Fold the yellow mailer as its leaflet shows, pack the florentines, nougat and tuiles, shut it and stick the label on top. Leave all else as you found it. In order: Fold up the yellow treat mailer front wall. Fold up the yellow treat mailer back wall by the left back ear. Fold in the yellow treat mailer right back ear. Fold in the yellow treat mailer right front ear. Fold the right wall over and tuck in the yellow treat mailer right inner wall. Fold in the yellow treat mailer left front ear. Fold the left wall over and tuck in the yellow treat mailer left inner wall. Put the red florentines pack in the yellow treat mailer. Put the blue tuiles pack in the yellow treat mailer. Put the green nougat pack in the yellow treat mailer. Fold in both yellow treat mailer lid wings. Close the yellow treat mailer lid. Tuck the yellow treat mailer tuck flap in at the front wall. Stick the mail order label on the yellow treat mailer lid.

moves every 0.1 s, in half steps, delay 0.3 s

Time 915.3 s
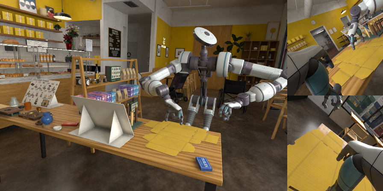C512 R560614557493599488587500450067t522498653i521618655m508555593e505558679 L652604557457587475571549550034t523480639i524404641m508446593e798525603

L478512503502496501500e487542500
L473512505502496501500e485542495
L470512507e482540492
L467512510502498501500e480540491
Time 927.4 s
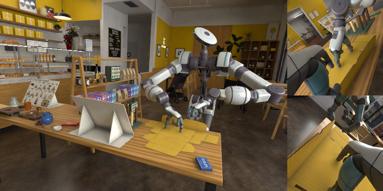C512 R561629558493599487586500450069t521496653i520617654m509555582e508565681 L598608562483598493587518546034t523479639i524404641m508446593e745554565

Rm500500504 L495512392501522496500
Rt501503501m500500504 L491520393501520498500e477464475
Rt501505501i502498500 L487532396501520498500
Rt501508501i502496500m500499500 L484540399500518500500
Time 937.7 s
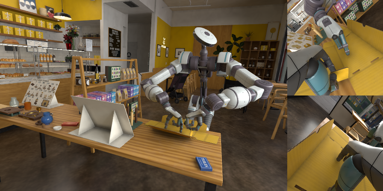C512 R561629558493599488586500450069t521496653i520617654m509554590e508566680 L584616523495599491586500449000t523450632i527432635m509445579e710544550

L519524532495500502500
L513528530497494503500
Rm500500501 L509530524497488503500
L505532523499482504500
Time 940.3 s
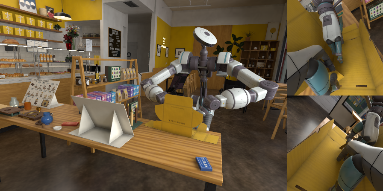C512 R561629558493599487586500450069t520496653i520617654m509554592e508566680 L587622539500600501599500490000t525451632i528432634m509444578e722546552

R498514499t502501501i502501501 L500528489
R498488499t502503500i502496500m500500501 L500530489
R497464501501504498500t502506500i501491500
R494448506498512495500t501509500i500489500
R488450517497522490500t500510500i500490497
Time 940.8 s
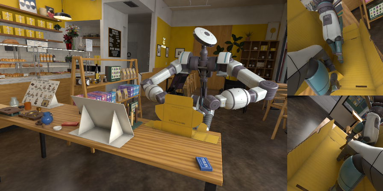C512 R561629558493599488586500450068t520498653i521618655m509554592e508566681 L587623539501600501599499490000t525451632i528432634m509444577e722546552

R481460523496530486500t500509499i501490492 L504524499
R479464524497536484500t501510494i501493492e478488562 L503526499
R478468526497536484500t502511486i501496492 L503528499
R476466528496536486500t501506491i501497493 L503530499
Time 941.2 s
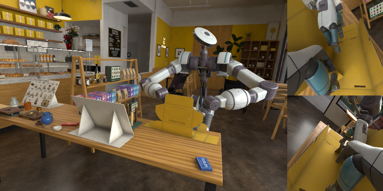C512 R559619561495599487580496441051t521508653i521604653m509554592e505563685 L587623538501600500599499490000t525451632i528432634m509444577e722546552

R471470530496536486500t500500497
R464476530494534485500t500501496
R456486529495534483500t499502496
R445502532496534482500t500502496
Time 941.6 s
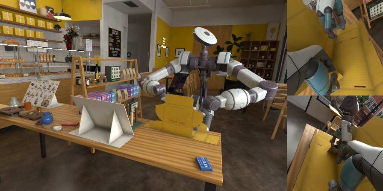C512 R555611566502599485562487423035t523519642i523596642m509554592e501561698 L587623538500600500599500490000t525451632i528432634m509444577e722546553

R432512531494532481500
R422522536492532480500
R417524539492532480500e495482587
R413526542492532480500
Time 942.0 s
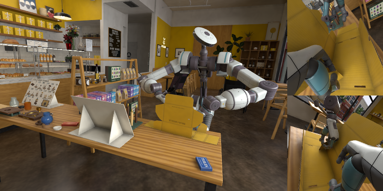C512 R546608573509598480539478411034t523521639i523596641m509554592e499560713 L587623538500600500599500490000t525451632i528432634m509444577e722546553

R414526536491530482500
R423534520493526485500
R432542495496522488500
R447558463498512493500
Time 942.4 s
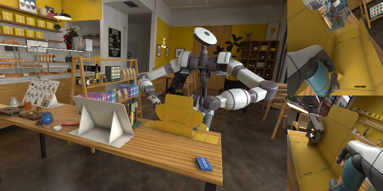C512 R530611581517594471515469406034t523521639i523596641m509554592e498557730 L587623538500600500599500490000t525451632i528432634m509444577e722546553

R462564445
R480546455
hold
hold
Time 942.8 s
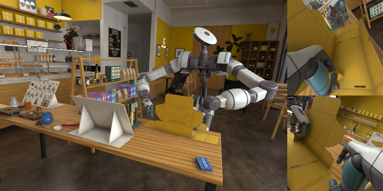C512 R518619579520592466501465406034t523521639i523596641m509554593e499558734 L587623538500600500599500490000t525451632i528432634m509444577e722546553

L504528499
hold
hold
L504530499
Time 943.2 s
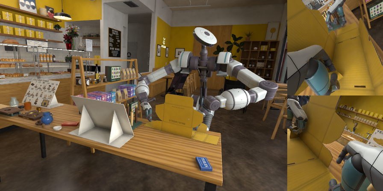C512 R516623575520592466501465406034t523521639i523596641m509554593e501562729 L587623538500600500599500490000t525451632i528432634m509444576e722546552

R498506495
R498508495
R498508495
hold
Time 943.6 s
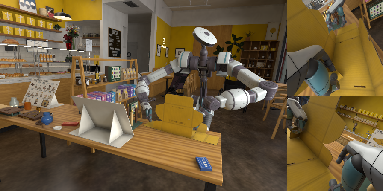C512 R516623575520592466501465406034t523521639i523596641m509554593e501562729 L587623538500600500599500490000t525451632i528432634m509444576e722546553

hold
R504512472500502500500
R511522449500504500500
R532522445
